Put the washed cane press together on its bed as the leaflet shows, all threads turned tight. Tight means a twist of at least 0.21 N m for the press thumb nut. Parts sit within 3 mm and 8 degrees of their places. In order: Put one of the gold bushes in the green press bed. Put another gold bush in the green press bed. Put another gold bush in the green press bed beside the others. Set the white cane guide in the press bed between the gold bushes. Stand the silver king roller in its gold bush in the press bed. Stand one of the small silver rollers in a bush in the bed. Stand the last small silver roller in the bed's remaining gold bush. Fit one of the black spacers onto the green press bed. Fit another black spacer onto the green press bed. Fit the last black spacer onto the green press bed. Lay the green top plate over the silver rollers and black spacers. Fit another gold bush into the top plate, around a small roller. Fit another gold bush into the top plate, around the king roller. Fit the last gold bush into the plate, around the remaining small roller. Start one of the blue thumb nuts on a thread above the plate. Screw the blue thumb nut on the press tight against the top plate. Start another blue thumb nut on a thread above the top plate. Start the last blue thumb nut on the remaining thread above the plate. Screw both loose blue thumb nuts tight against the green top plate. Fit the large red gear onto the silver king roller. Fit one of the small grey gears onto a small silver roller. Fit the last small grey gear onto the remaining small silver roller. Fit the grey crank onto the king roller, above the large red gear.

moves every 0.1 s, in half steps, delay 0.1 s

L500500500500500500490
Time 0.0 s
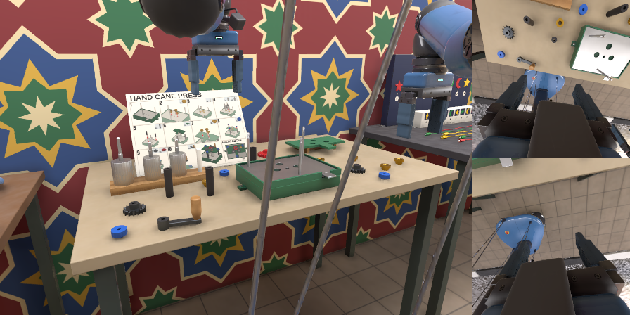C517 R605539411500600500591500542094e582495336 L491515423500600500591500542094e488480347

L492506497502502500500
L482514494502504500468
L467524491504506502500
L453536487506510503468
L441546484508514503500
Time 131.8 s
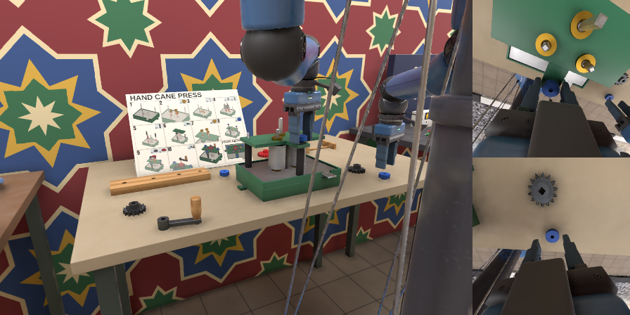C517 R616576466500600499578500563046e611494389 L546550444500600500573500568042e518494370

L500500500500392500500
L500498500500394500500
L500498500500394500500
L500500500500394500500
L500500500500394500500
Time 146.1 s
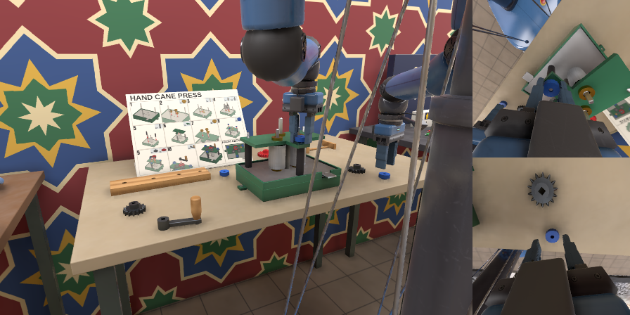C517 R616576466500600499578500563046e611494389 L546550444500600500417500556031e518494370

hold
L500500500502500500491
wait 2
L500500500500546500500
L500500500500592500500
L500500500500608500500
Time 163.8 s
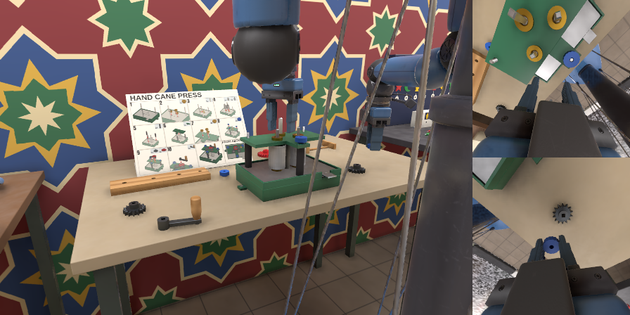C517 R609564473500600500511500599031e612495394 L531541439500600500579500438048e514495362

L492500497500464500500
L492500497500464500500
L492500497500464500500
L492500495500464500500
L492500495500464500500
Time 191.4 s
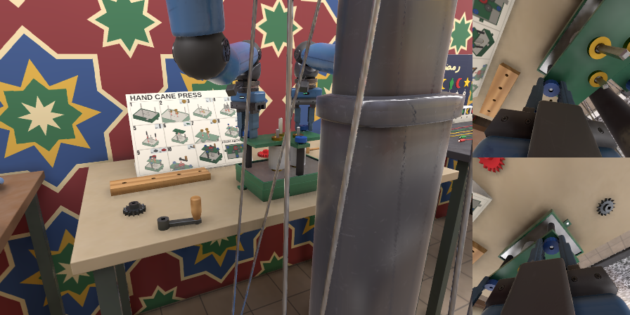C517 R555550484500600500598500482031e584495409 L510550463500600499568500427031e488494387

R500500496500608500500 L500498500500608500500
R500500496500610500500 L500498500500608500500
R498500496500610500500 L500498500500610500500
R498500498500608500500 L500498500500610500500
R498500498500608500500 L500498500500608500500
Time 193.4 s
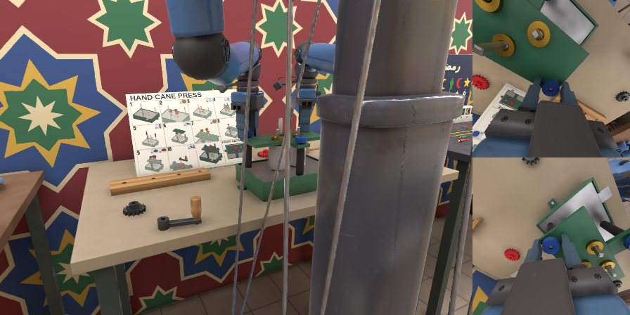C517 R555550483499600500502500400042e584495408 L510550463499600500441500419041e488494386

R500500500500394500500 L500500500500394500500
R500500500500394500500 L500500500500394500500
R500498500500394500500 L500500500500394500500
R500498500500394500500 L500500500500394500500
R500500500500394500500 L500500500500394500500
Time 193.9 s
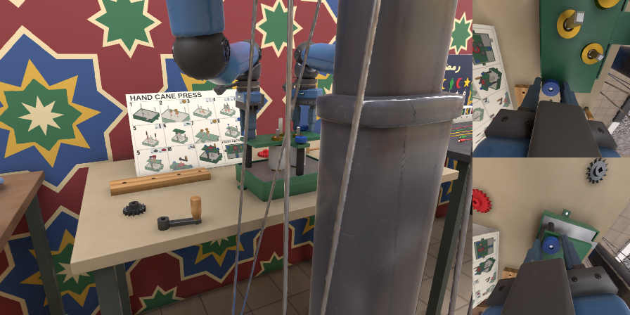C517 R555550483500600500585500448042e584495409 L510550463500600500537500407041e488494387

R500500500500394500500 L500498500500394500500
R500500500500394500500 L500498500500394500500
R500498500500396500500 L502500500500394500500
R500498500500394500500 L502500500500394500500
R500500500500394500500 L500500500500394500500
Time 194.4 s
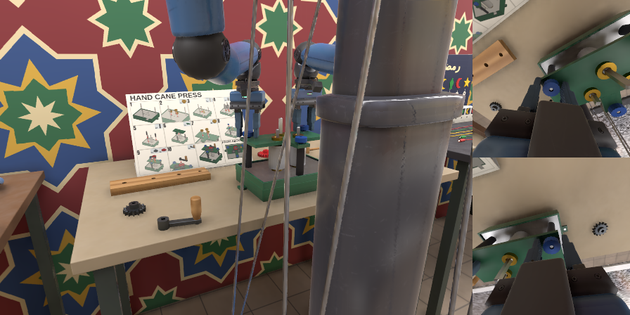C517 R555550483500600500590500544042e584495409 L510550463500600499598500482041e488494387

R502500500500394500500 L500500500500396500500
R502500500500394500500 L500500500500394500500
R500500498500394500500 L500498500500394500500
R500500498500394500500 L500498498500394500500
R500498500502394500500 L500500498500394500500
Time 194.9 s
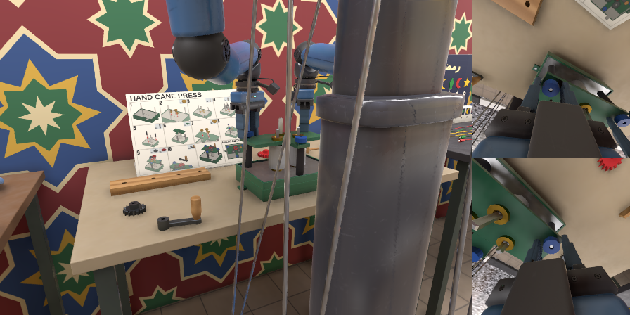C517 R556550483500600500510500599042e584495409 L510550463500600500568500574041e488494387

R500498500502394500500 L500500500500394500500
R500500500500394500500 L500500500500394500500
R500500500500394500500 L500500500502394500500
R500500500500394500500 L500500500500394500500
R500500500500396500500 L500498500500394500500
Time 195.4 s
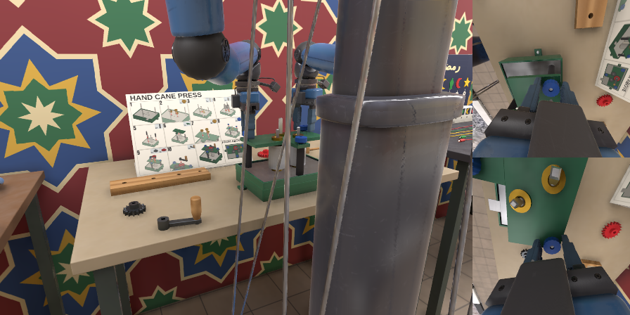C517 R556550483500600500421500561042e584495408 L510550463500600501473500596041e487494386

R500500500500400500483 L500498500500400500484
R500498500500426500500 L500500500500428500500
R500498500500458500500 L500500500500458500500
R500500500500482500500 L500500500500482500500
R500500500
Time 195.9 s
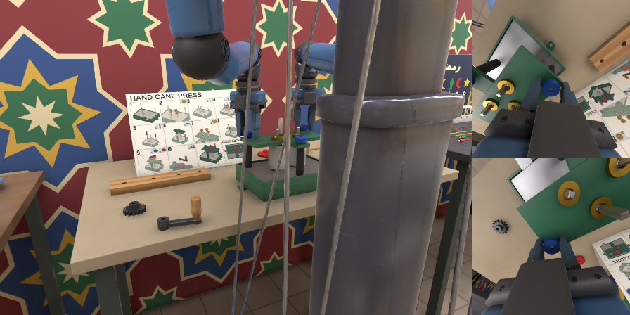C517 R555550483500600500400500490031e584495408 L510550463500600501414500552037e487494386

hold
hold
R500500500500500500490 L500500500500500502491
hold
L500500500500500500500
hold
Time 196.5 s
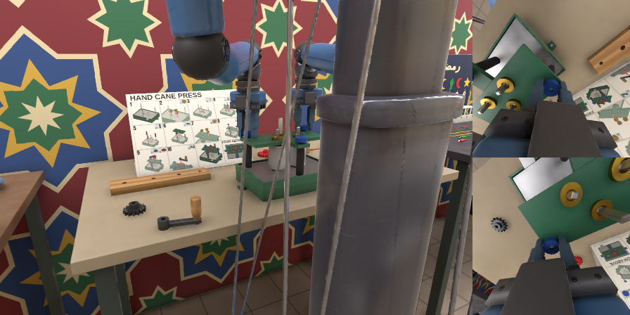C517 R555550483500600500401500488031e584495409 L510550463500600500413500550031e488494386

hold
R500500500500546500500 L500500500500546500500
R500500500500592500500 L500500500500592500500
R500500500500608500500 L500500500500608500500
R500500500500608500500 L500500500500608500500
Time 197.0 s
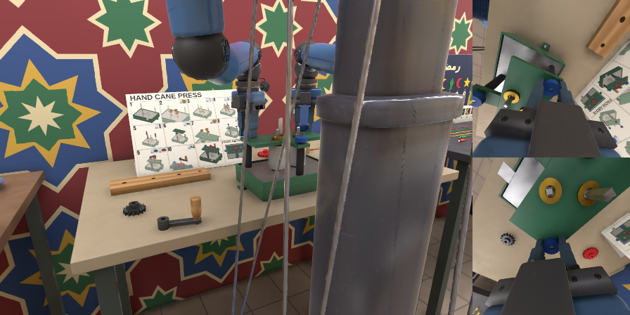C517 R555550483500600500405500532031e584495409 L510550463500600500443500582031e488494386

R502500500500610500500 L500500500500608500500
R502500500500610500500 L500500500500610500500
R502500500500608500500 L500500500500610500500
R502500498500608500500 L500500500500608500500
R502500498500610500500 L500500500500608500500
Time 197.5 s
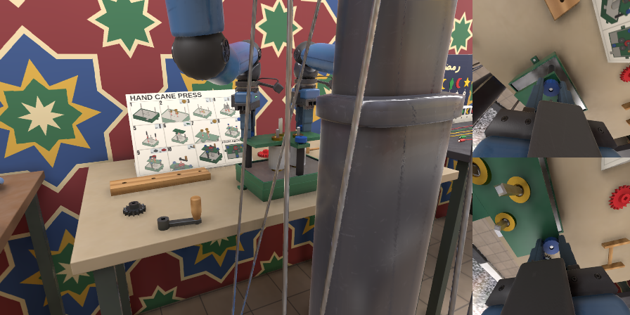C517 R555550483500600500478500598031e584495409 L510550463500600500541500591031e488494386

R502500498500610500500 L500500500500608500500
R502500498500608500500 L500500500500608500500
R502500498500608500500 L500500500500610500500
R502500498500608500500 L500500500500610500500
R502500498500610500500 L500500500500608500500
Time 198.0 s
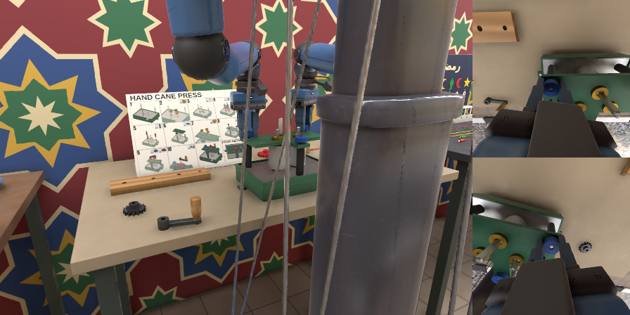C517 R555550484500600500573500568031e584495409 L510550463500600500599500511031e488494386

R502500498500610500500 L500500500500608500500
R500500496500608500500 L500500500500608500500
R500500496500608500500 L500500500500610500500
R500500496500608500500 L500500500500610500500
R500500496500610500500 L500500500500608500500
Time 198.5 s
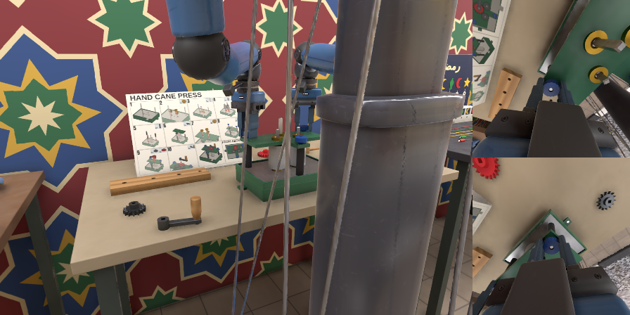C517 R555550484500600500596500472031e584495409 L510550463500600500560500420031e488494387

R500500496500610500500 L500500500500608500500
R500500498498608500500 L500500500500608500500
R500500498500608500500 L500500500500610500500
R500500498500608500500 L500500500500610500500
R500500498500608500500 L500500500500608500500
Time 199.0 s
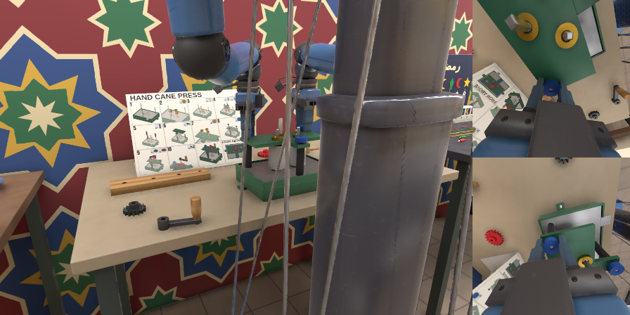C517 R556550484500600500525500403031e584495409 L510550463500600500462500407031e488494387

R498500498500610500500 L500500500500608500500
R498500498500610500500 L500500500500610500500
R500500498500608500500 L500500500500608500500
R500500498500600500511 L500500500500600500511
R500500500500562500500 L500500500500562500500
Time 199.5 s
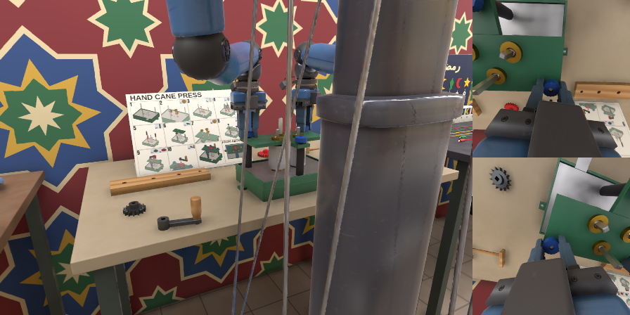C517 R556550483500600500430500428031e584495409 L510550463500600500401500484031e488494386

hold
R500500500500498500500 L500500500500498500500
R500500500500488500500 L500500500500488500500
R500500500500452500500 L498500500500452500500
R500500500500414500500 L498500500500414500500
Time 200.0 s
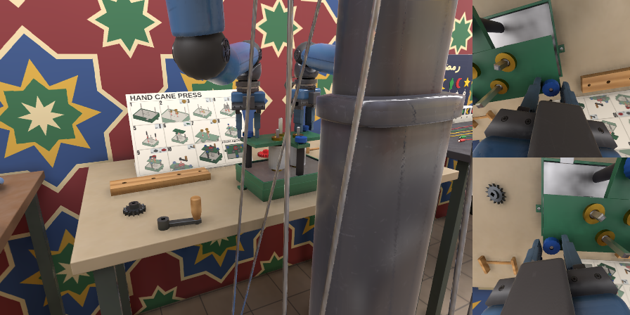C517 R556550483500600500424500435042e584495409 L510550463500600500400500493042e488494386

R500500500500398500500 L500498498500396500500
R500498500500394500500 L500498498500394500500
R500498500500394502500 L500500500500394500500
R500500500500394502500 L500500500500394500500
R500500500500394500500 L500500500500394500500
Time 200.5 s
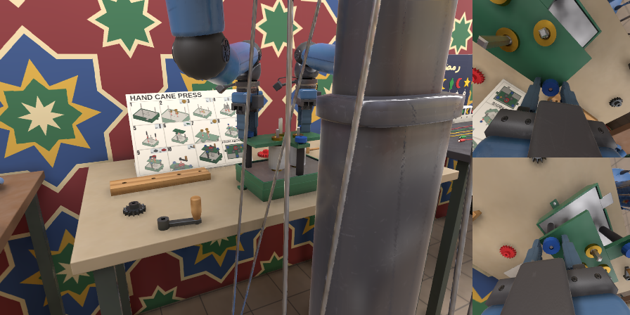C517 R556550483499600500511500401042e584495409 L510550463500600500450500413042e488494386

R500500498500394498500 L500500500500394500500
R500500500500394500500 L500500500500394500500
R500500500500394500500 L500498500500394500500
R500498500500394500500 L500498498500394500500
R500498500500394500500 L502500500500394500500
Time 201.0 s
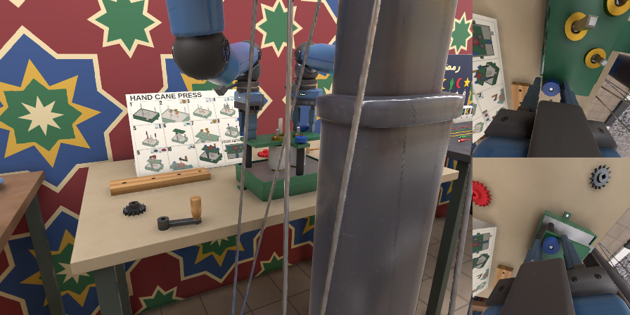C517 R556551483500600500590500457042e584495409 L510550463500600500547500412042e488494387

R500500500500394500500 L502500500500396500500
R500500500500394500500 L500500500500394500500
R500500500500394500500 L500500500500394500500
R500500500500394500500 L500500500500394500500
R500500500500394500500 L500500500500394500500
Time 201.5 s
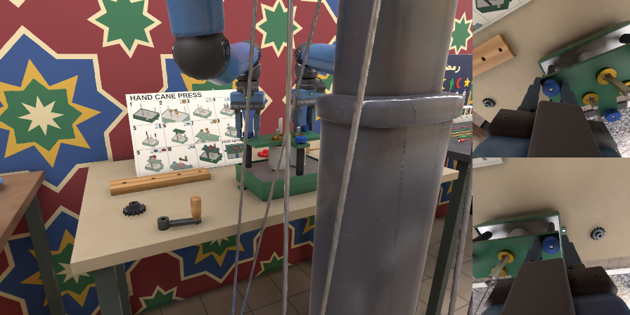C517 R556551483500600500585500553042e584495409 L510550463500600500600500492042e488494387

R500498500500394500500 L500500498500394500500
R500498500500394500500 L500498500500394498500
R500500500500394500500 L500498500500394498500
R500500498500394500500 L500500500500394500500
R500500500500394500500 L500500500500394500500
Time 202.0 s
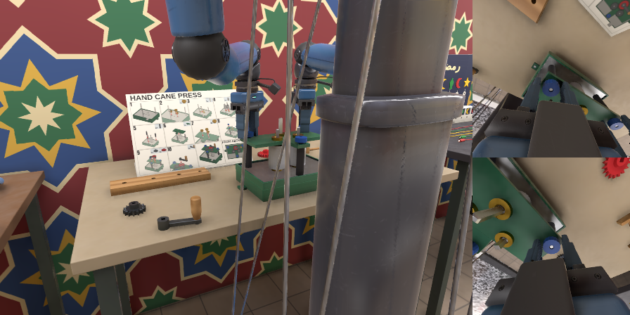C517 R556551483500600500500500600042e584495409 L510550463501600500559499580042e487494386

R500500500500394500500 L500500500500394500500
R500500500502394500500 L500500500500394500500
R500498500502394500500 L500500500500394500500
R500498500500396500500 L500498500500396500500
R500500500500394500500 L500498500500394500500
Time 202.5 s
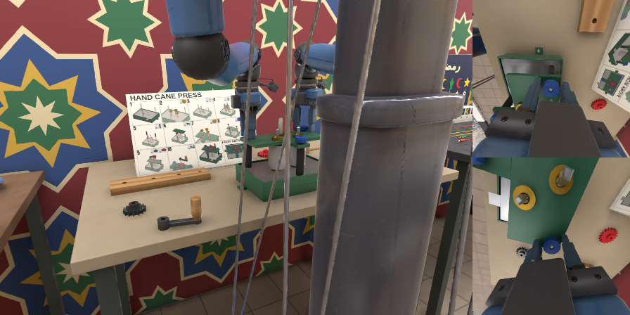C517 R556550483500600500415500553042e584495408 L510550463500600501464500593042e487494386

R500500500500398500483 L500500500500398500483
R500500498500428500500 L500500500500428500500
R500500500500460500500 L500500498500460500500
R500500500500482500500 L500500498500482500500
hold
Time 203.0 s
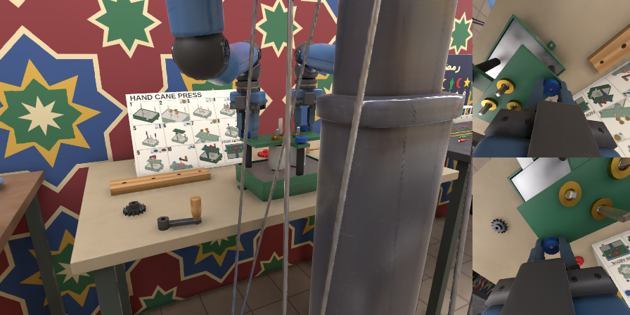C517 R555551483500600500401500489031e584495408 L510550463500600501414500550031e487494386

hold
L500500500500500500491
R500500500500500500490
hold
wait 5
R500500500500542500500 L500502500500542500500
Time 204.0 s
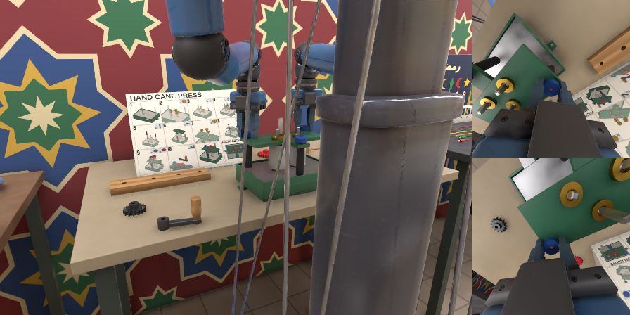C517 R555551483500600500401500488031e584495409 L510550463500600501413500550031e487494386

R500500500500582500500 L500502500500584500500
R500500500500596500500 L500502500500596500500
R500500500500598500500 L500502500500598500500
R502500500500598500500 L500502500500598500500
R502500500500598500500 L500502500500598500500
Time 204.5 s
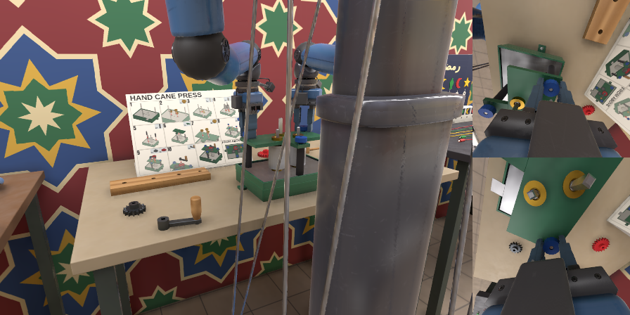C517 R555551483500600500415500553031e584495409 L510550463501600500463500593031e487494386

R502500500500598500500 L500502500500600500500
R502500500500598500500 L500502500500600500500
R502500498500598500500 L500502500500598500500
R502500498500598500500 L500502500500598500500
R502500498500598500500 L500502500500598500500
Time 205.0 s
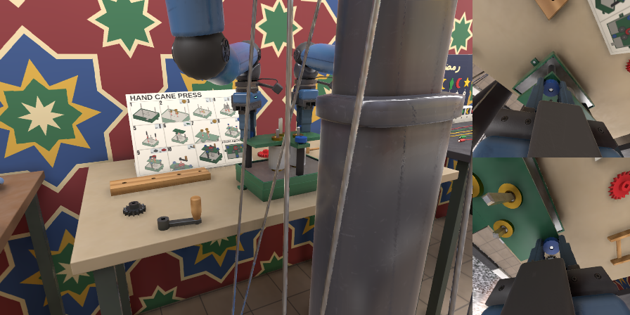C517 R555551483500600500492500600031e584495409 L510550463501600500552500585031e488494387

R502500498500598500500 L500502500500600500500
R502500498500598500500 L500502500500600500500
R502500498500598500500 L500502500500598500500
R502500498500598500500 L500502500500598500500
R502500498500596500500 L500502500500598500500
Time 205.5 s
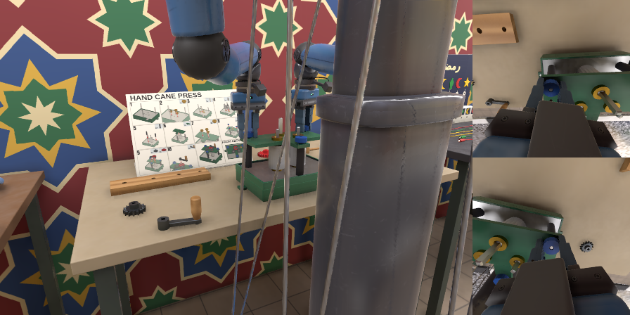C517 R555551484500600500575500566031e584495409 L510551463500600499600500509031e488494387

R502500496500588500500 L500502500500590500500
R500500496500582500500 L500502500500582500500
R500500496498578500500 L500502500500580500500
R500500496498578500500 L500502500500580500500
R500500496500578500500 L500502500500580500500
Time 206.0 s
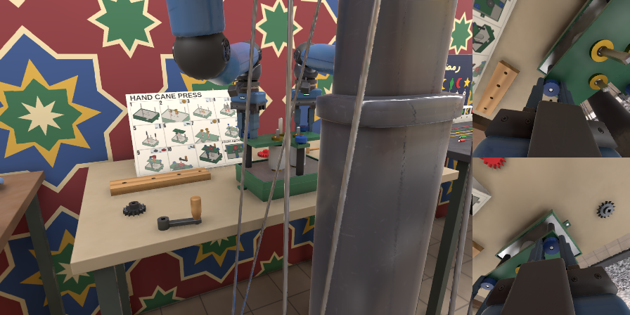C517 R555551484500600500599500490031e584495409 L510551463500600500574500433031e488494387

R500500498500578500500 L500502500500580500500
R502500500500580500500 L500502500500578500500
R502500500500580500500 L500502500500580500500
R502500500500580500500 L500500500500580500500
R502498500500574500500 L500500500500574500500
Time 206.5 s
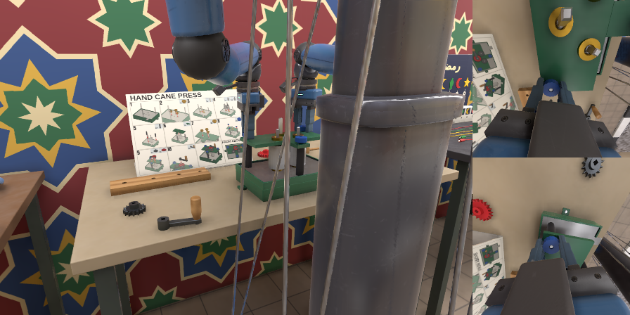C517 R555551483500600500567500426031e584495409 L510551463500600500509500400031e488494387

R502498498500546500500 L500500500500548500500
R500500498500518500500
hold
hold
R502500498500528500500 L500500500500528500500
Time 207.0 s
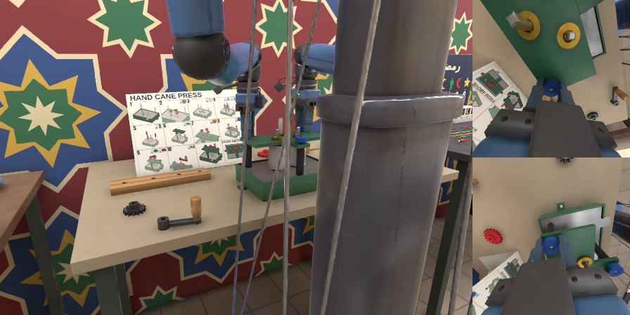C517 R555551483500600500537500407031e584495409 L510551463500600500474500403031e488494387

R502500498500554500500 L500500500500554500500
R502500498500560500500 L500500500500558500500
R500498498500554500500 L502500498500554500500
R500498498500542500500 L502500498500544500500
R502500498500532500500 L500500498500532500500
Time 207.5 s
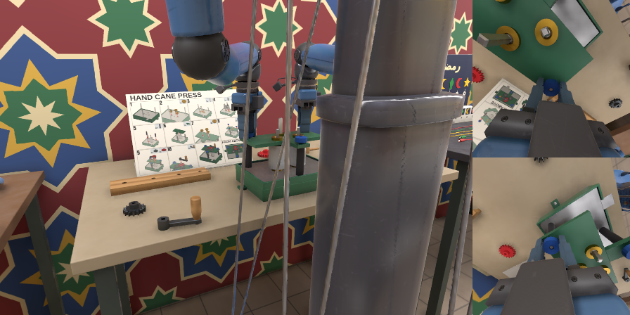C517 R555551483500600500499500400031e584495408 L510551463500600500439500421031e488494386

R502500498500524500500 L500500500500524500500
R500500498498518500500 L500500500500518500500
hold
R500500498500504500500
hold
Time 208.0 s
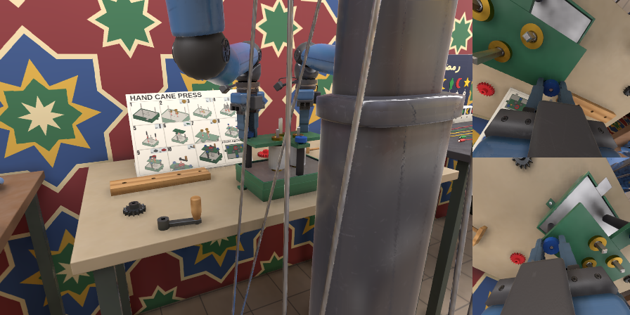C517 R556551483500600500479500402031e584495409 L510551463500600500425500433031e488494386

hold
R500500498500500500511 L500500498500502500511
hold
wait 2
R500498500 L500500500500502500500
hold
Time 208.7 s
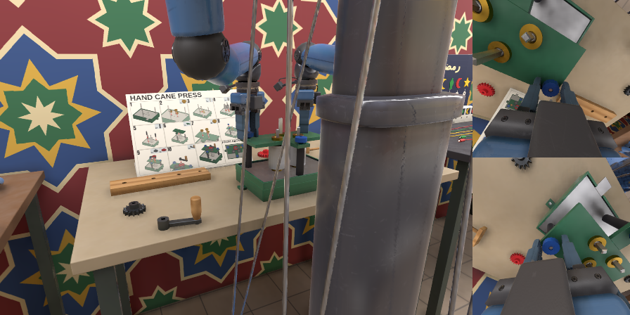C517 R556551483500600500479500402041e584495408 L510551463500600500425500434042e487494386

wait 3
R500500500500500500460
R500500500500500500460
R500500500500500500460
hold
R498500498500500500469
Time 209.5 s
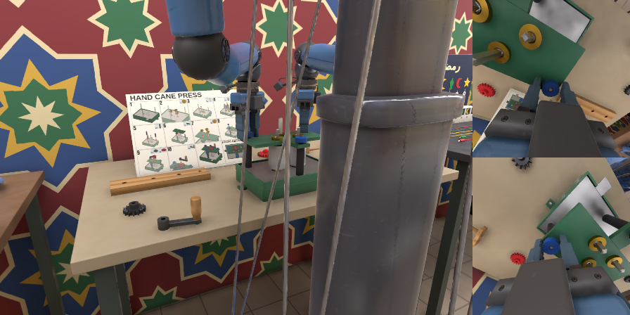C517 R556551483500600500479500402031e584495408 L510551463500600500424500435042e488494386

hold
R498498498500502500500
R500498498500508500500
R500498498500516500500
R498498498500518500500
R500498498500516500500
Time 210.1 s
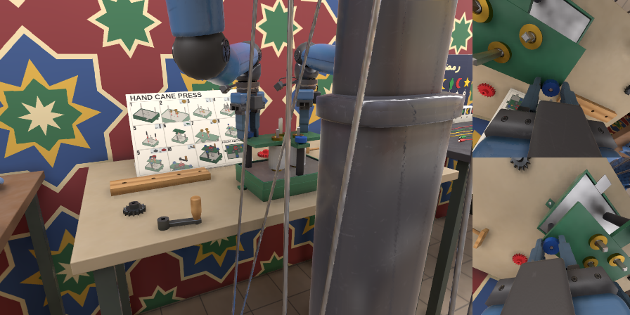C517 R556551483500600500474500404031e584495408 L510551463500600500424500435042e488494386

R500498498500514500500
R500498498500512500500
R500498498500510500500
R500498498500508500500
R500498498500506500500
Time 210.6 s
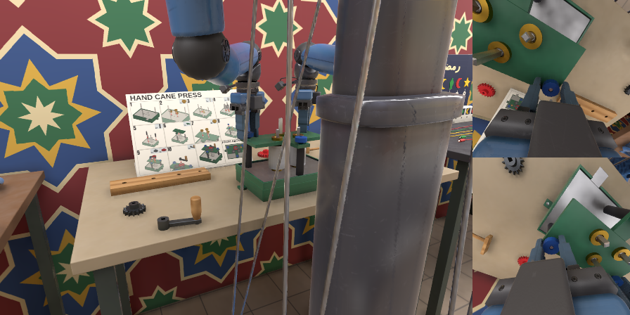C517 R556551483500600500464500407031e584495408 L510551463500600500424500435042e488494386

R500498498500506500500
hold
hold
R500498498500502500511
hold
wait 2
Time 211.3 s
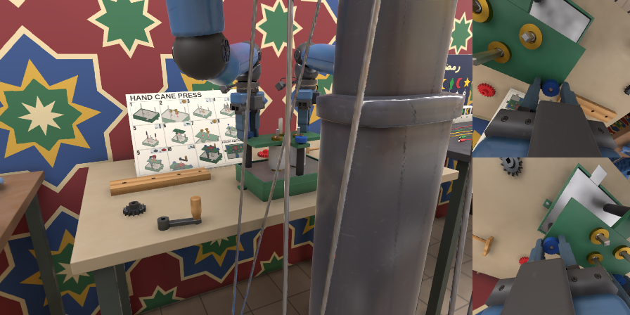C517 R556551483500600500462500408030e584495408 L510551463500600500424500435042e488494386

hold
R500500500
R500492500 L500490500
R500474500 L500474500
R498466502498494500500 L498466498500494500500
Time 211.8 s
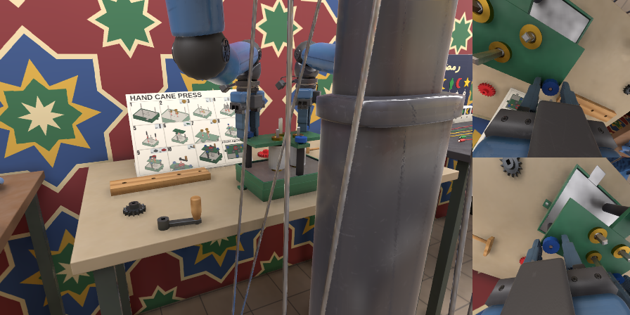C517 R556549483500600500461500408041e584495408 L510549463500600500424500435042e488494386

R498468506498482498500 L492468495500482500500
R495476514498472496500 L483476489500472500500
R490482521498468496500 L473484482500466500500
R486488529498466496500 L468492477500464500500
R483494533498464494500 L464498477498464500500
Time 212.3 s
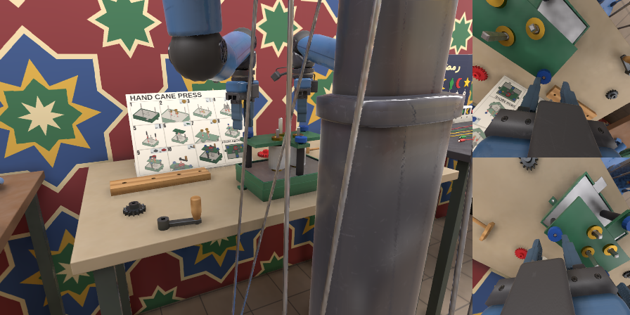C517 R554542487503600499482500402041e582495413 L505542460500600500441500419042e486494384

R483500535498462494500 L464504475498464502500
R483504535500462494500 L466506477500462502500
R485506535502464494500 L466508475500462500500
R485508533502464496500 L464508477500464500500
R485510533500464496500 L464510475500464500500
